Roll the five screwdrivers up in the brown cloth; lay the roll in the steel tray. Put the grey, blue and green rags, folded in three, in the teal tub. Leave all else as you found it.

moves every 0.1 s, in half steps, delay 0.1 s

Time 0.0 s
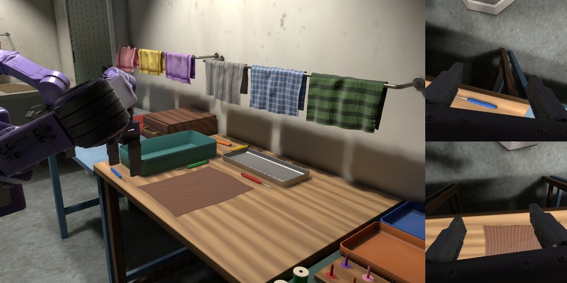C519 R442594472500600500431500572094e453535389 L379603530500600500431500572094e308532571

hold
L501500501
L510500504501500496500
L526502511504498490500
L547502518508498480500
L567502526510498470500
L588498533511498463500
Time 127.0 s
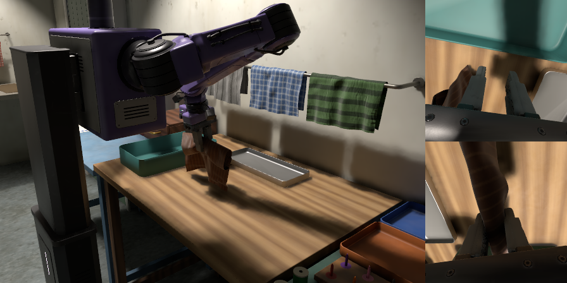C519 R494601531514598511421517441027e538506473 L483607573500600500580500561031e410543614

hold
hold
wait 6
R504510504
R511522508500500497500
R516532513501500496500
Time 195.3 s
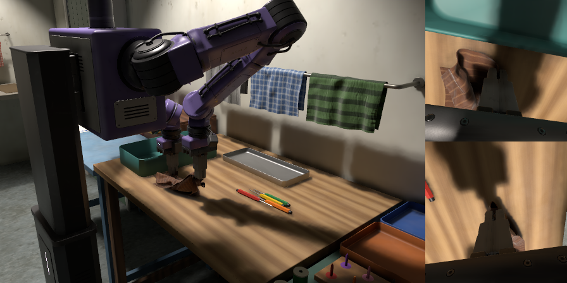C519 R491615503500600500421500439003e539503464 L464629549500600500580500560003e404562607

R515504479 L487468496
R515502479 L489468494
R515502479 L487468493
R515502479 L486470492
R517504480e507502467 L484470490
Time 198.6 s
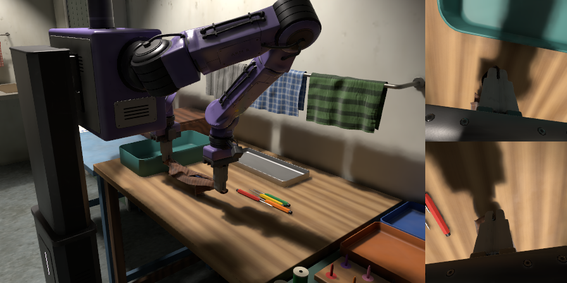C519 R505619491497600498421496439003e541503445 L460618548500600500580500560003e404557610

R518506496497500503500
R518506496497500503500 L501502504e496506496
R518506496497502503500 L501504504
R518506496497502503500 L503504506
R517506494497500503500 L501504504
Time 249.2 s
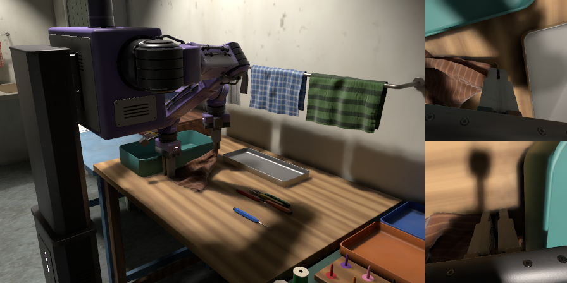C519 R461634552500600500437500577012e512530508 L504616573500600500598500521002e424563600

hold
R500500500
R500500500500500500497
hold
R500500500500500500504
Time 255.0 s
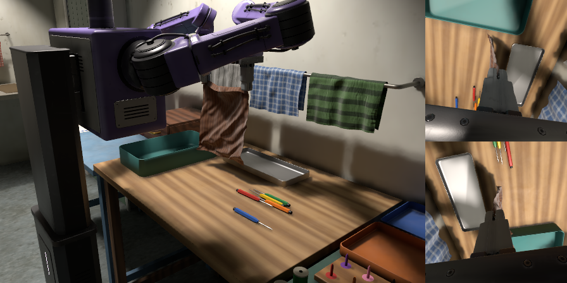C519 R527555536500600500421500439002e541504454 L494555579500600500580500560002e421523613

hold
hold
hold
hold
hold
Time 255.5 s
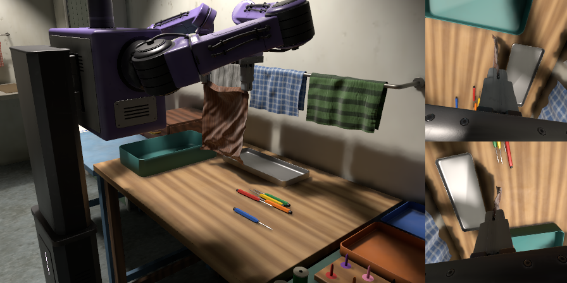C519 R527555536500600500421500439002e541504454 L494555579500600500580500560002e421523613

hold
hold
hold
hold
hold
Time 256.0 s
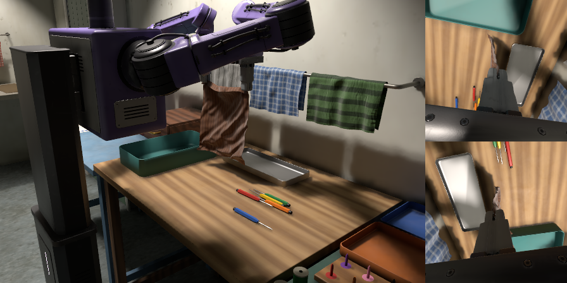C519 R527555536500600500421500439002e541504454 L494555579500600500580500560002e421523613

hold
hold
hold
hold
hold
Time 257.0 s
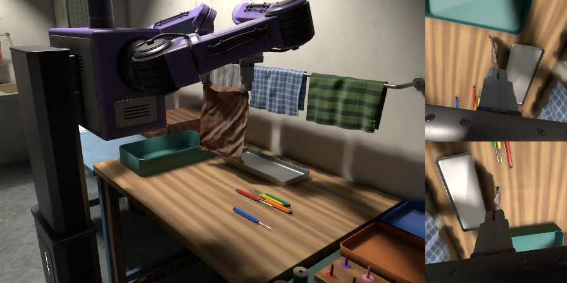C519 R527555536500600500421500439002e541504454 L494555579500600500580500560002e421523613

hold
hold
hold
hold
R523510517 L521510518
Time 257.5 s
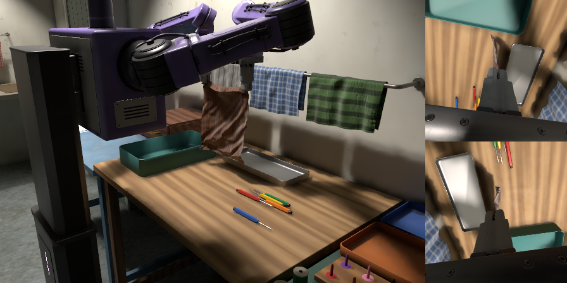C519 R527555536500600500421500439002e541504454 L494555579500600500580500560002e421523613

R543522531 L540522534
R544536532 L541536535
R527546521e502512513 L527544521500500500500e513536496
R501552501e508534497 L501554501e496542499
R480558486 L482558485e486544503
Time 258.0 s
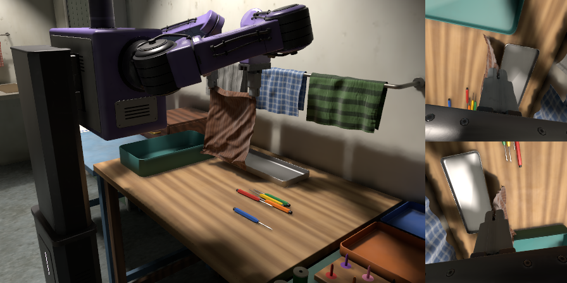C519 R534561541500600499421500439002e542506457 L501561585500600500580500560002e424526612

R469560475 L470558476e479540504
R467558473 L467558473
R466554472 L464556473
R463552472 L463554472
R460550469501500501500 L459548471
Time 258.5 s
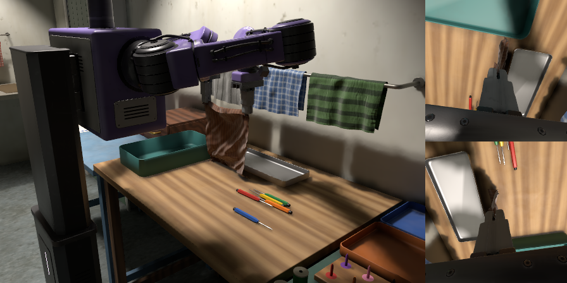C519 R527574536501600500421500439002e544513454 L494575580500600500580500560002e419535613

R457548466 L457546466e473530502
R457546466 L457546466
R459546468e503526489 L457548466
R460548469499500501500 L460548469499500501500
R460550469 L460548469497500503500
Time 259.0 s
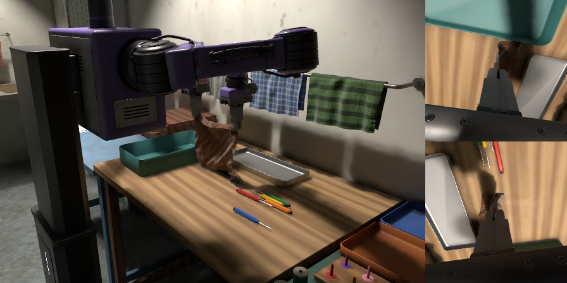C519 R518585529500600500421500439002e544518450 L484585572500600500580500560002e413541614

R460548469497500503500 L460548469
R459548468 L459548468497500503500e475528497
R459548468497500503500 L459548468e477530495
R459548468 L459550468499500504500e477530495
R460548469497500503500 L460548469e482526493
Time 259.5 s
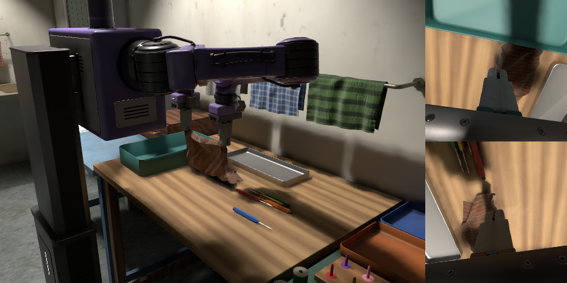C519 R509596522499600498421498439002e545523449 L475596565499600498580502560002e407547613

R460548469 L460548469497500503500
R459548468499500504500 L460548469
R459546468e499530496 L457548469497500503500
R459546468497500503500e500530497 L459546468
R459546468497500503500e497532503 L459546468499500504500
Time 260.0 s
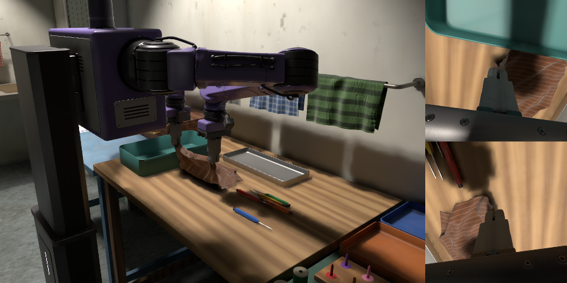C519 R500607515496600497421496439002e545528448 L466607558496600497580505560002e402553612

R459546468497500503500e497530503 L459546468497500503500
R459548468499500504500e496532501 L459548468497500503500
R457546469499498504500e496530504 L459546468497500503500
R459546468497498503500e494536503 L459546468497500503500
R457544466497500503500e494534503 L457544469497500503500
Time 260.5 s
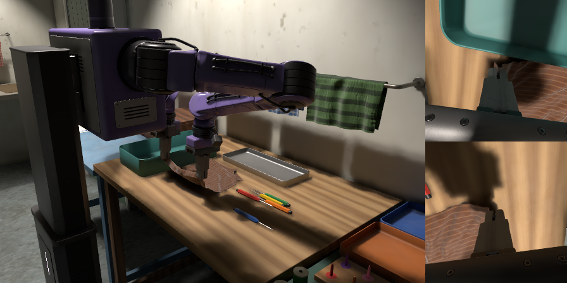C519 R490618508494600495421493439002e544536449 L457618551494600495580508560002e398558609

R457544466497500503500 L456544468497500503500
R455542466 L456542465497500503500
R455540466499500501500 L454540464e480522486
R453538465 L454538464e477524483
R456534465 L455534466e477522483
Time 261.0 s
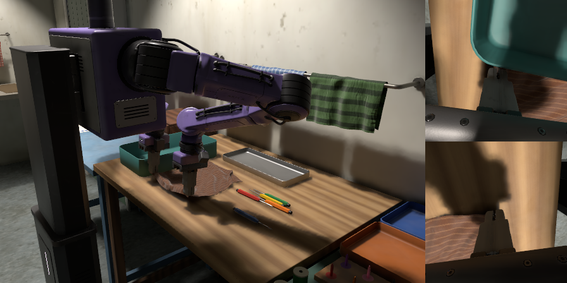C519 R480628500493600494421490439002e543543450 L447628544492599493580510560002e393563607

R469522475 L467522476
R484510487 L484510487
L497502497
hold
R500500500
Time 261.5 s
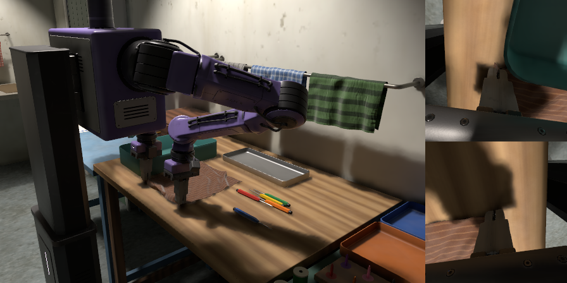C519 R475632496493600494421490439002e541547451 L442632540492599494580510560002e390566605

R499500499499500501510 L499500499500500503510
R494504494497500506504 L496502493497500506504
R489506492494500509513 L491506489494500509513
R484506487493500510500 L487506485493500510500
R483502486493500510513 L484504485493500510523
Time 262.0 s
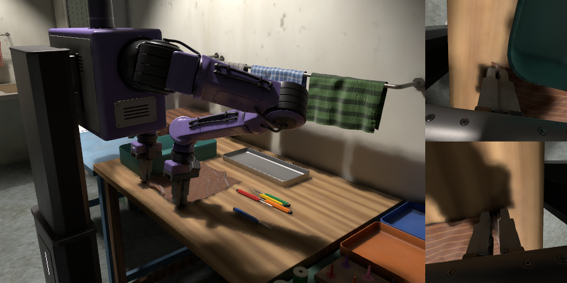C519 R474632495489599491421486440018e541548451 L441632539488599491579514559017e391566605

R483500486493500510500e497506494 L482500485492500509500
R483498486492500509500e497508494 L482498487492500509500
R489496492493500507500e500504497 L489494492493500507500
R494490497 L494490497
R500484500499500504500 L500484500499500504500
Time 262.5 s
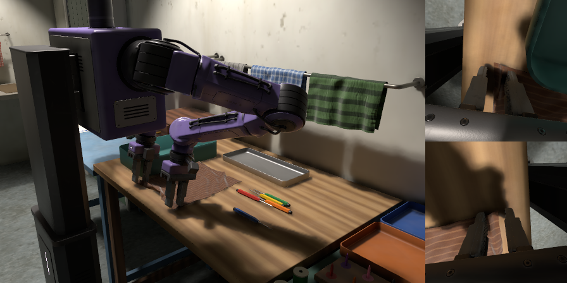C519 R471632492482597486423478441028e541549450 L437632536482597486578523558028e391566604

R501478501497500503500 L501478501499500504500
R504474501497500503500 L504472501
R507470504497500503500 L509470506497500503500e503490506
R524472515500500500500 L523470514500500500500e509490506
R543478525503500497500 L537472522503500497500e517490506
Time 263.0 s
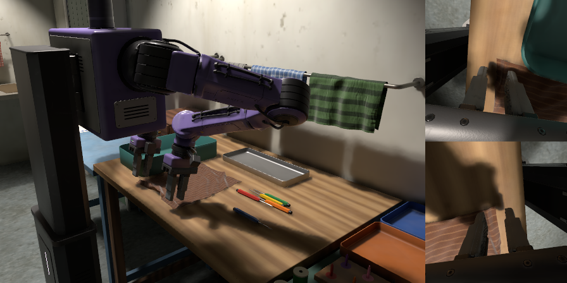C519 R471627493480597485423475441028e542546450 L438626537480597485577525558028e393564606

R558484529504500496500 L548474528506500494500e524488510
R567486529506500494500 L554474531504500493500e524486510
R571484528504500493500 L555472535504500493500e524486510
R574484528504500493500 L557470539504500493500e524482510
R575484526506500491500 L557468542507500493500e524482510
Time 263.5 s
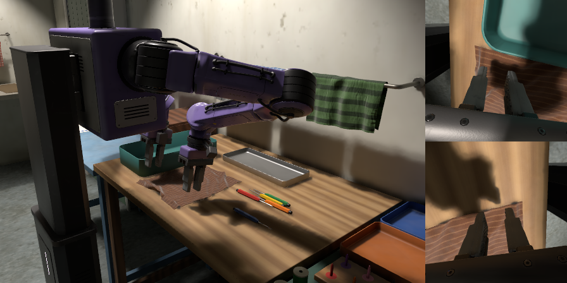C519 R485623499484598488422480440028e544540446 L450620543484598488578520559028e397561608

R578482526507500490500 L560468545507500493500e524480510
R584482523508500489500 L561468546507500490500e520482508
R589482521508500489500 L564464549508500489500e518480510
R595482518510500487500 L564462552510500487500e518480510
R598480515510500487500 L565460556510500487500e520478508
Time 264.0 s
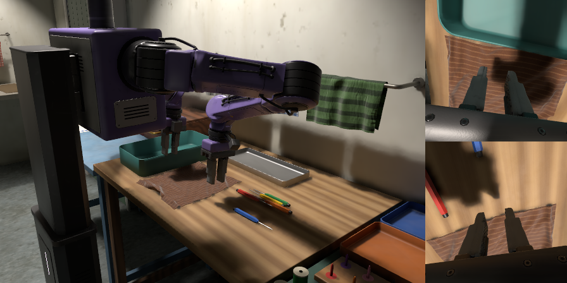C519 R504619505492599493421489439028e544534439 L463613554491599493579511560028e402557610

R603480512510500487500 L568460559510500487500e517480508
R600480512510500487500 L565460559510500487500e516480507
R571486508 L544472541
R534492503 L521486521504500496500
R508498500
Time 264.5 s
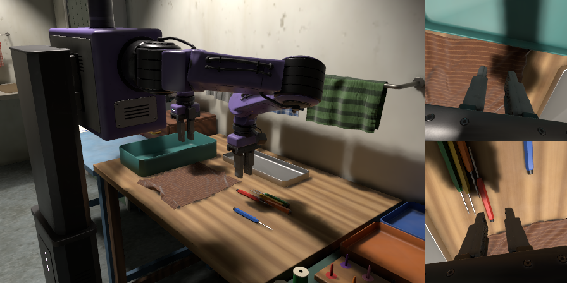C519 R524615507500600500421500439028e543531431 L476605565499600499580501560028e406553611

hold
hold
R503530517500496500497 L493492524
R506558531500492500495e505532544 L486486548
R506572534500490500497 L481480568
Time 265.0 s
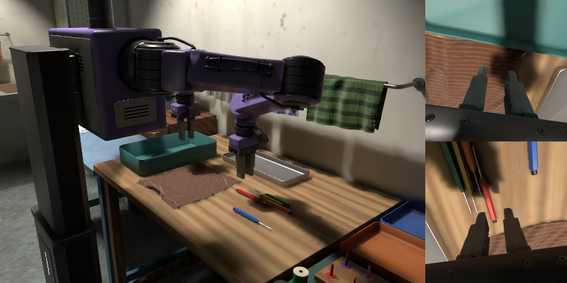C519 R525617508500600500422500438023e543531431 L476604567500600500580500560028e406552612

R504566524500492500500 L478480574e446480509
R502556513 L478480574
R500548503 L478480571
R500540500 L479478569
R500532500 L482480567
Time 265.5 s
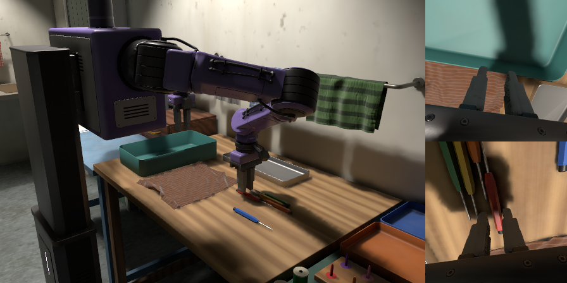C519 R525631512500600500424500435022e543538439 L471599583500600500580500560028e394547614

R500518500 L488486547
R500508500
hold
R501500499501500499495
hold
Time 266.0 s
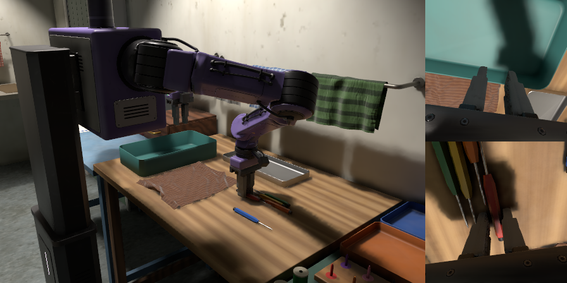C519 R526634513500600500424500435022e543540441 L469597591500600500580500560028e389543615

R500500500500500500495 L500500500
hold
R500500500500500500496
hold
R499500499500500500496
hold
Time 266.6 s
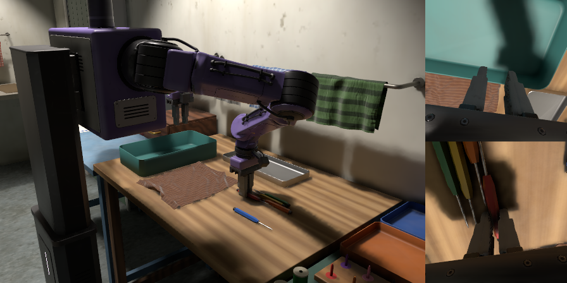C519 R526634513500600500424501435013e543540440 L469597591500600500580500560028e389543615

hold
hold
R500484500e500498494
R499470501e501492493
R499460504e501488496
R493462510
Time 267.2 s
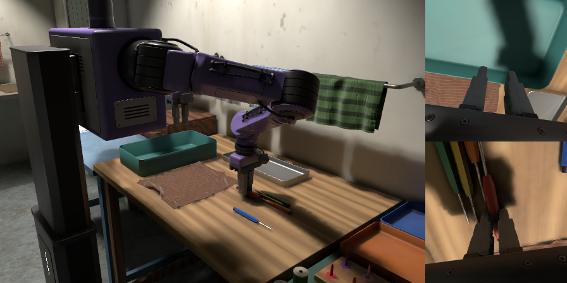C519 R525631513500600500424500435013e543539439 L470597591500600500580500560028e389543615

R479464524
R459470541500502500500
R437472561e502498572
R423476576500504500500e498502591
R416482583e491506603
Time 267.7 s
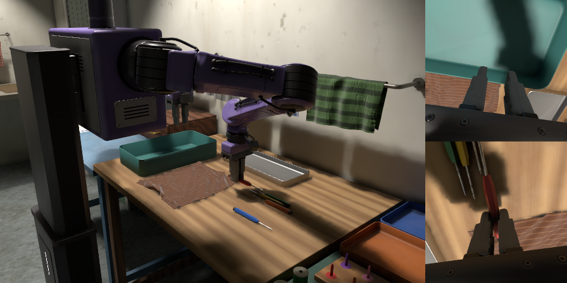C519 R517624521500600500424500435013e544537446 L470597591500600500580500560028e389543615

R416488583500504500500e484508605
R416498583e475512605
R414508581500504500500e465516606
R414518584e457522604
R419522580501504501500e451526595
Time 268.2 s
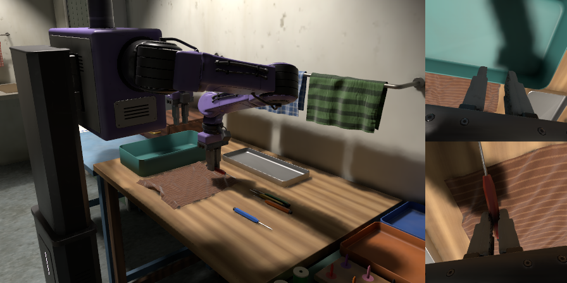C519 R498623540501600499422500438013e540539470 L470597591500600500580500560028e389543615

R434526564e454526575
R452528546e462524553
R475528526e476522527
R489528511e485520513
R499530504e490520504
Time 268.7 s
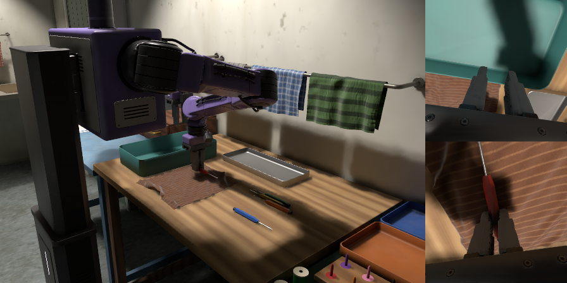C519 R486629551500600500421500439013e531544486 L469597591500600500580500560028e389543615

R500528503e492518503
R500520500
R500510500500502500510
R500502500500502500508
hold
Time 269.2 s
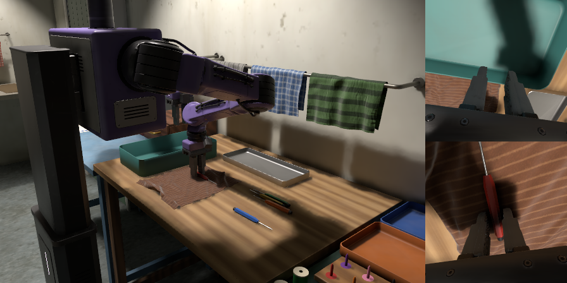C519 R486634552500600500421500439023e529547487 L469597591500600500580500560028e389543615

hold
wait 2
R501482499
R503466497
R504456496
R504460493e513482490
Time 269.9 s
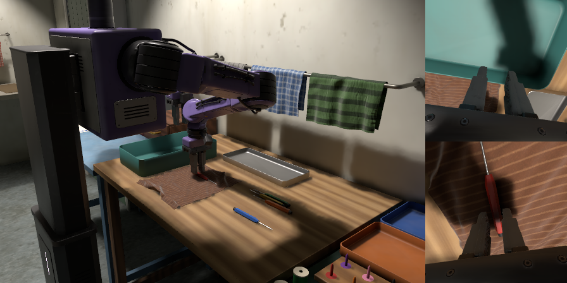C519 R487630552500600500421500439021e530545487 L469597591500600500580500560028e389543615

R513464484
R525470472
R542472454
R558474442e539476435
R572476427e543478413
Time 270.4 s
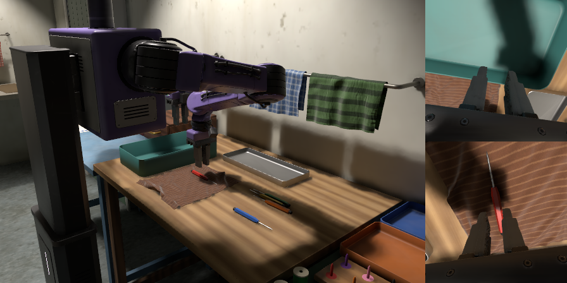C519 R492622546500600500421500439021e535540481 L469597591500600500580500560028e389543615

R580478419e542478398
R587482412e536480387
R588484410e527478384
R586490413e519482384
R580492416e509486388
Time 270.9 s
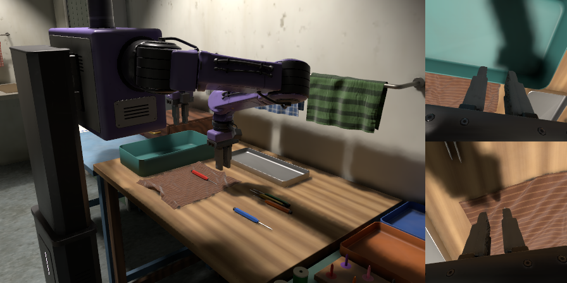C519 R510618527500600500421500439021e543535458 L470597591500600500580500560028e389543615

R577498422499498499500e501492397
R573500426
R573502429499496499500
R572502430
R572504430500496500500
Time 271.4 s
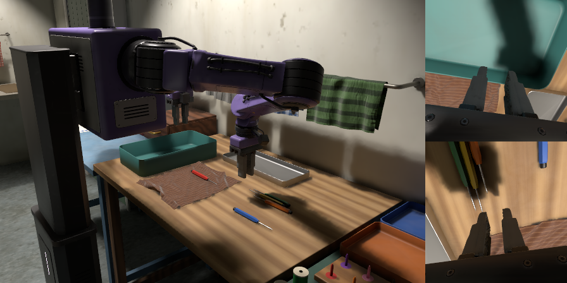C519 R529617508500600500422500438021e543532431 L469597591500600500580500560028e389543615

R572506430e478496425
R573508429500496500500e475500431
R574512430e474502435
R573514432499496499500
R569516436
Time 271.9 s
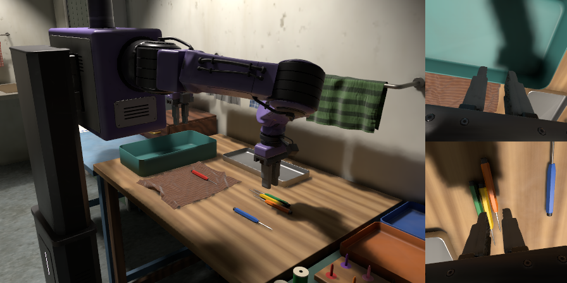C519 R544619494500600501423500436021e539531418 L470597591500600500580500560028e389543615

R548512454
R522506477
hold
hold
hold
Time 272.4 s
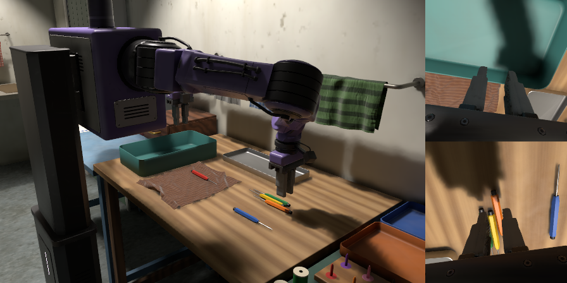C519 R551621487500600500424500435021e536531412 L470597591500600500580500560028e389543615

R504524496
R510546490
R507558490
R504552496500498500500
R500542497
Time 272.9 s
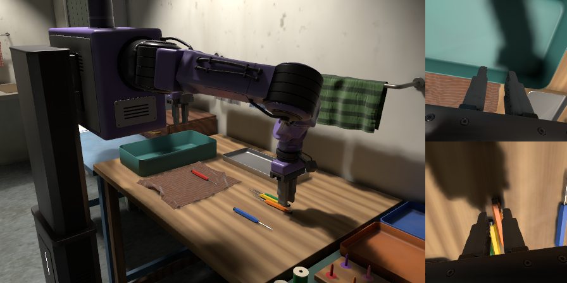C519 R552628485500600500424500435021e536533413 L470597591500600500580500560028e389543615

R500532500
R500518500
R500508500
hold
R500500500500500500494
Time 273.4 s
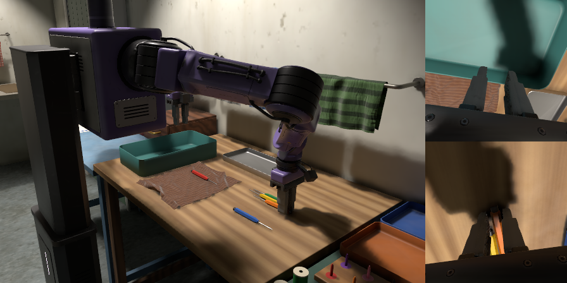C519 R552634485500600500424500435021e537534416 L470597591500600500580500560028e389543614

hold
hold
R500500500500500500495
hold
R500500500500500500495
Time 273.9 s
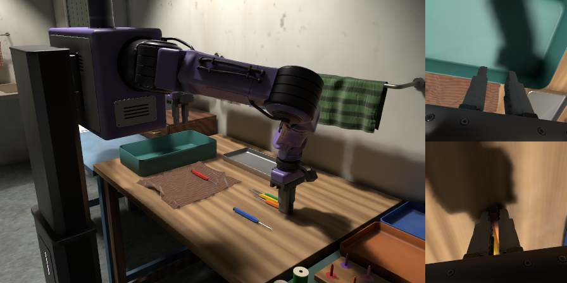C519 R553634485500600500424500435013e537535416 L469597591500600500580500560028e389543615

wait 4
R499484501
R497468503
R496460504
R492464506e494496486
R480468517500502500500
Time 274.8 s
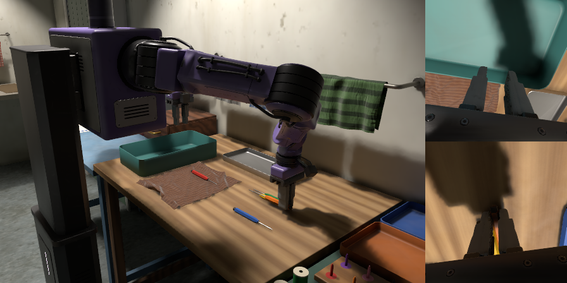C519 R552630486501600500424500435013e537533414 L470597591500600500580500560028e389543615

R463472531
R442474550500502500500
R424476563
R411478573500502500500
R404482577e525508572
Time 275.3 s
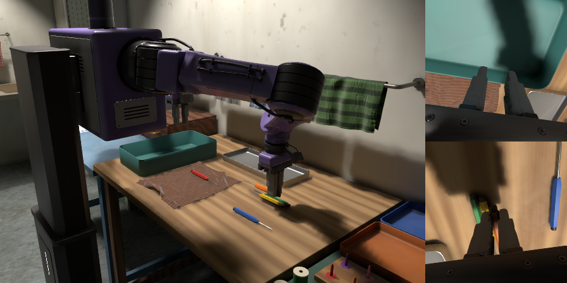C519 R543623494501600500424501436013e538533418 L470597591500600500580500560028e389543615

R406488578501502501500
R407492577501502501500
R409498576e515514596
R406502576500502500500e509516605
R404510577e502518612
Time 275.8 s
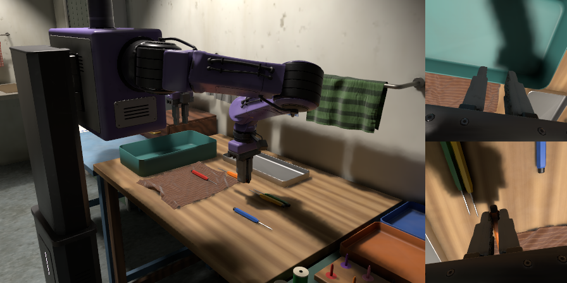C519 R522621511501600500423500437013e544534437 L470597591500600500580500560028e389543615

R403512578501504501500e492522616
R409516576e485524609
R417518567e479524598
R437520553501502501500e479522575
R456520536e482518552
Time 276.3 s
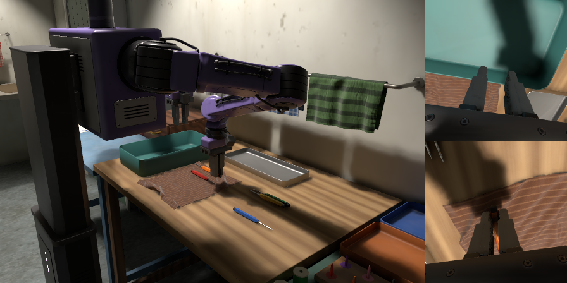C519 R501624528500600499421500438013e542539462 L469597591500600500580500560028e389543615

R476522521e487520527
R489526509
R496528504
R499530501
R499520501
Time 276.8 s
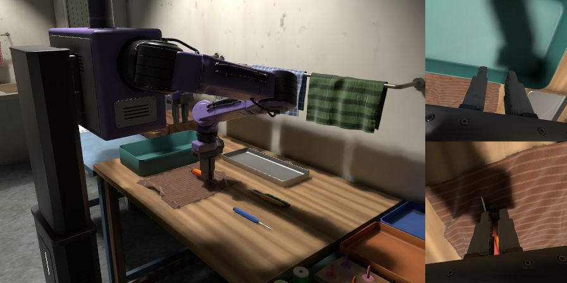C519 R495629534500600500421500439013e539543469 L470597591500600500580500560028e389543615

R500510500500500500510
R500502500500500500507
hold
hold
hold
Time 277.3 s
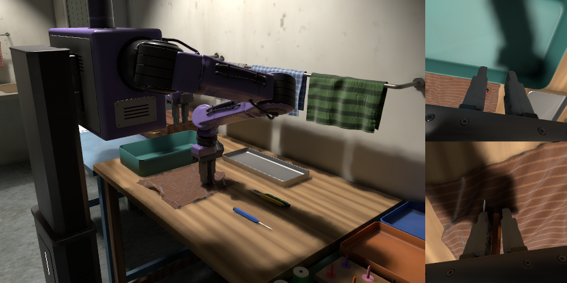C519 R495632534500600500421500439020e539545470 L469597591500600500580500560028e389543615

hold
hold
hold
R501484499
R503468497500500500503
R506458494e510478487
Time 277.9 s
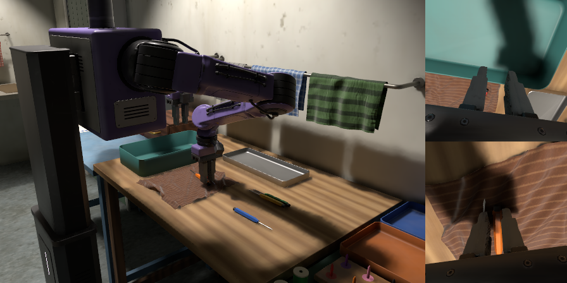C519 R495631534500600500421500439020e539544470 L469597591500600500580500560028e389543615

R508460486e511480480
R515464465e517478460
R524466439e521474436
R535470413e522474407
R540474399e518474388
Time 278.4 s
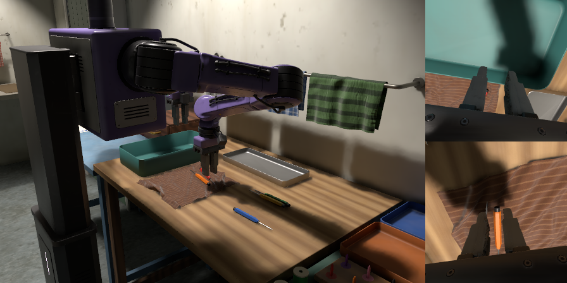C519 R498623528500600500421500439023e542539462 L469597591500600500580500560028e389543615

R543482396e509478383
R542488401e499482384
R539496409499498499500e491490390
R539502415
R538508419499496499500
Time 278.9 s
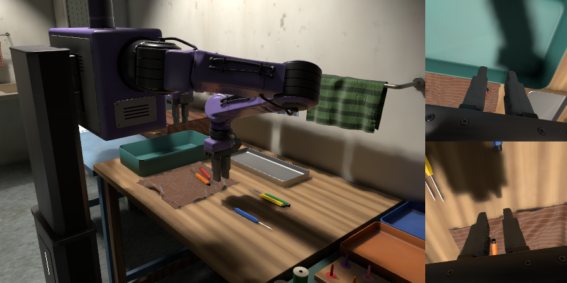C519 R507618506500600501421500439023e544534436 L470597591500600500580500560028e389543615

R539512423
R539516423500496500500
R538520430
R525514452
R511508477
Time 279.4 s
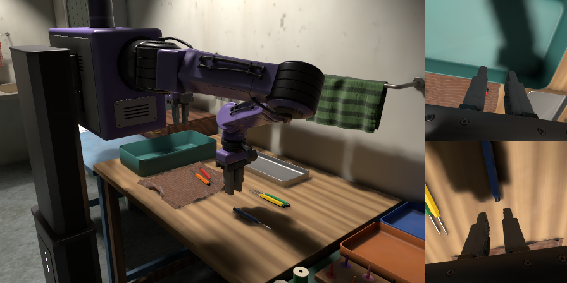C519 R516622488500600501423501437023e536532412 L470597591500600500580500560028e389543615

R503502494
hold
hold
R504518496
R508536491
